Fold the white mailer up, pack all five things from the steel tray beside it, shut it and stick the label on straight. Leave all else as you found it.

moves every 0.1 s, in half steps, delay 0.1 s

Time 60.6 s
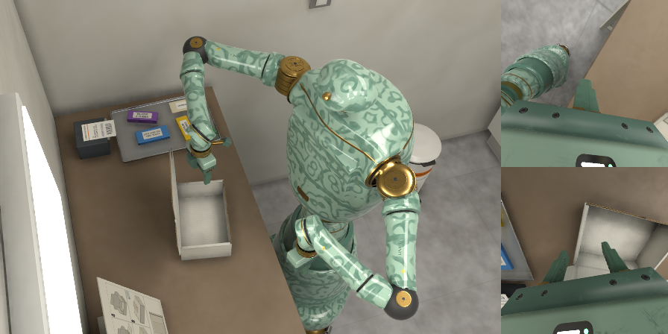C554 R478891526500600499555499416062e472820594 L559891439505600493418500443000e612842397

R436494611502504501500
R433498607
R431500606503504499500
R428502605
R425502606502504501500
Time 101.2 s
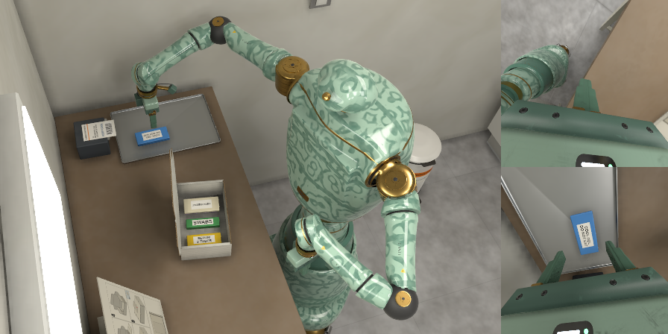C554 R430899588500600499533499406076e490825625 L559891439505600493418500443000e612842397

hold
R500508500
R501520498
R499536497e491500491
R497554496
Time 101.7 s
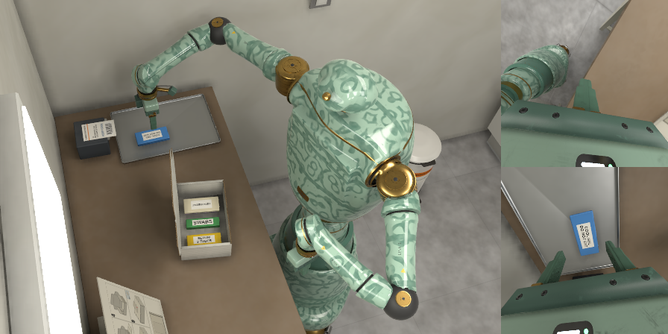C554 R430902588500600500533500406076e489826625 L559891439505600493418500443000e612842397

R496560496
R499566497500502500500
R499566497
R499566497
R499554497
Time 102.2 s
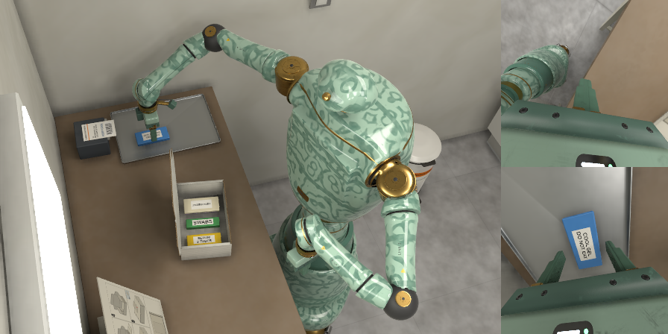C554 R429918587500600500532500405076e485829619 L559891439505600493418500443000e612842397

R500530500
R502510501
R502502501
hold
hold
R500498500500500500477
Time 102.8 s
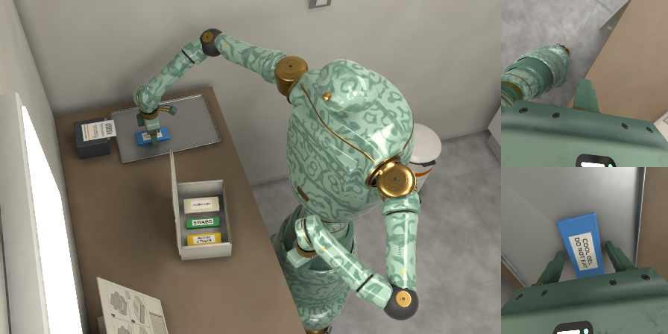C554 R429924587500600500532500405076e484832617 L559891439505600493418500443000e612842397

hold
hold
hold
hold
R500498500500500500494
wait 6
R502470501
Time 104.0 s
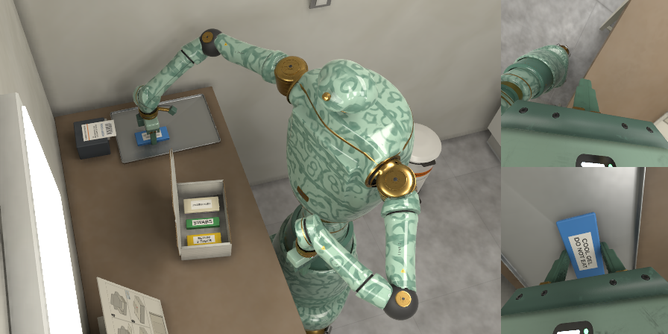C554 R429924587500600500532500405058e484832617 L559891439505600493418500443000e612842397

R503440499
R503406499
R509390496
R538408477
R572442455
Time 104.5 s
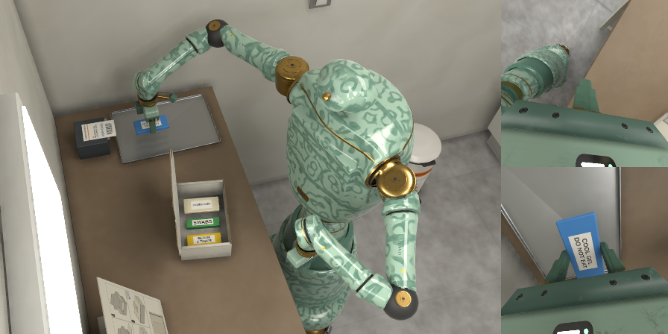C554 R430905586499600500532500405058e488827622 L559891439505600493418500443000e612842397

R597472436501502498500
R606486426501504498500
R611494421498506499500
R610494419498508499500
R605492414499508497500
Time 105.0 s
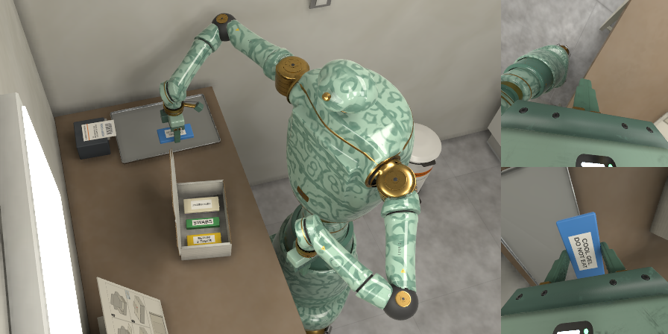C554 R456899569499600500529500404058e493825628 L559891439505600493418500443000e612842397

R600492407499508497500e462496461
R588490396499510497500
R570488387498510499500
R554490377499510497500
R540492370499508497500
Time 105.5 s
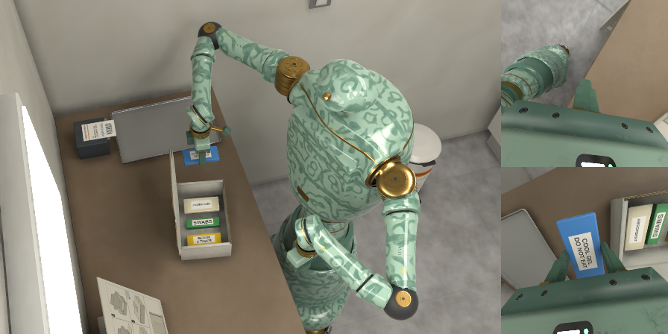C554 R478896543499600500520500402058e483824616 L559891439505600493418500443000e612842397

R529494367498508499500
R522496366498506499500
R517496363498506499500
R514498364
R511500362497502501500
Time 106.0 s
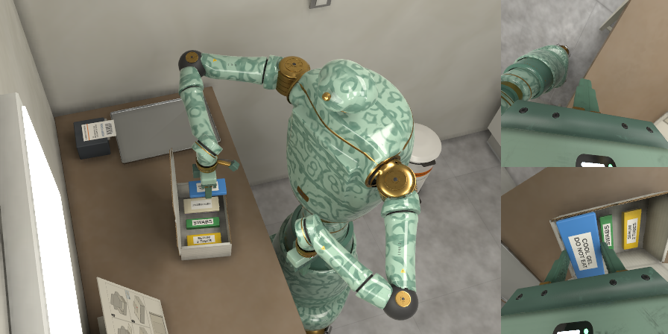C554 R485895509501600501514501401058e470824581 L559891439505600493418500443000e612842397

R508504368497502501500
R503506390
R502508420
R501504458
hold
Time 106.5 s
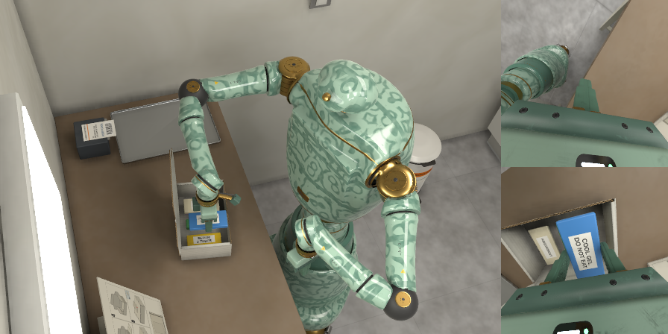C554 R486897482500600500513500401058e472825552 L559891439505600493418500443000e612842397

hold
hold
R492514498
R482530496
R484552496
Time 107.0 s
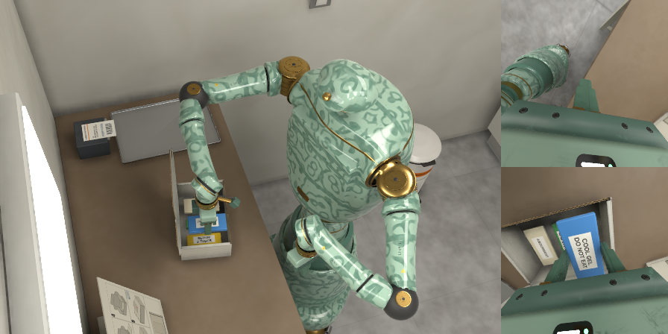C554 R485899481500600500513500401058e472826550 L559891439505600493418500443000e612842397

R491568500
R497578501
R499576502
R502554501
R502528501
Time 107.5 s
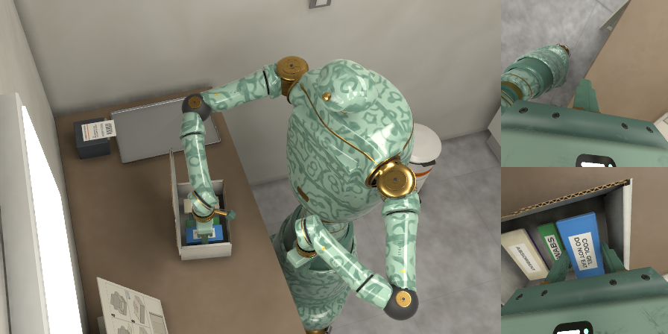C554 R483917481500600500513500401058e474837549 L559891439505600493418500443000e612842397

hold
hold
hold
R500500500500500500510
R500500500500500500509
hold
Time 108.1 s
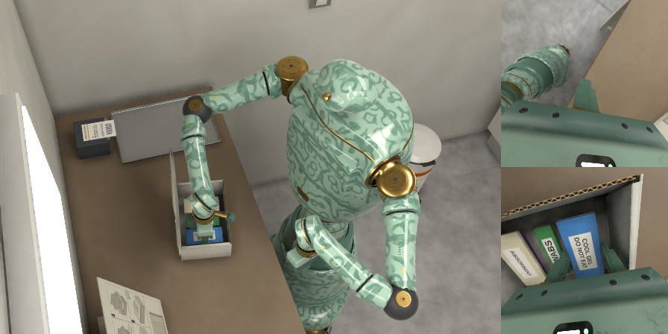C554 R483919480500600500513500401067e475840549 L559891439505600493418500443000e612842397

hold
R502484501
R502456501
R505424507
R509400518
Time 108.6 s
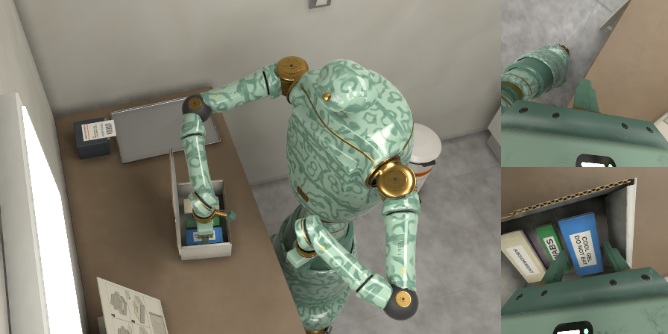C554 R483915480500600499513499401067e474837549 L559891439505600493418500443000e612842397

R512400535500490500500
R513420558499474502500
R512446566496456503500
R508470555496442503500
R505484540494432504460 L495498497502500501500
